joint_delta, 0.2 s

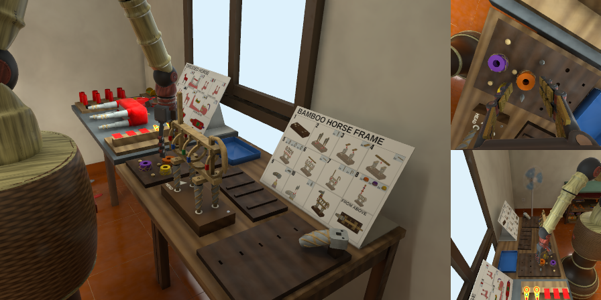R joints -27 27 41 85 0 27 85, 521 253 800, -1 0 -100, 84 53 -1, 66. Torso joints 251. Base. Camera 109 -818 1320, 48 77 -42, 86 -52 2

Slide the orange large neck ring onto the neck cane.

R501504504499501490499500 B500500500
